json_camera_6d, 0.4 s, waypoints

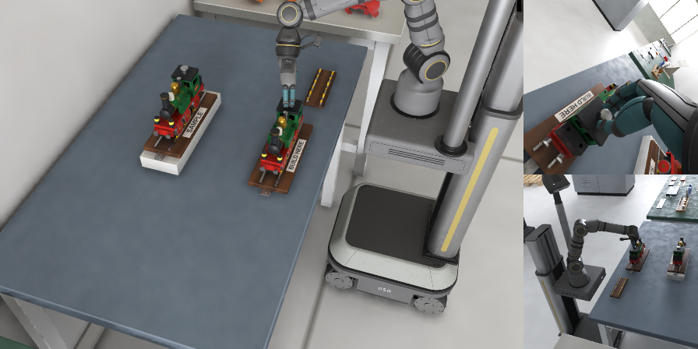R 73 -198 1411, 1 67 74, -13 74 -66, 15, tips 12 25 105, 20 53 105, 6 52 105. Base. Camera 1061, -1 -68 -74
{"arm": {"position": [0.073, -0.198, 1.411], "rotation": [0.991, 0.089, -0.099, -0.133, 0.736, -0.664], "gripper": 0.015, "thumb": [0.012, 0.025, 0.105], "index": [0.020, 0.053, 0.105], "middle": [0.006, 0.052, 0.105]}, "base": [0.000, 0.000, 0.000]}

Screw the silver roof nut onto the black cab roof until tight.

{"arm": {"position": [0.074, -0.198, 1.410], "rotation": [0.502, 0.635, -0.588, -0.865, 0.382, -0.326], "gripper": 0.000, "thumb": [0.014, 0.040, 0.100], "index": [0.019, 0.048, 0.103], "middle": [0.005, 0.047, 0.103]}, "base": [0.000, 0.000, 0.000]}
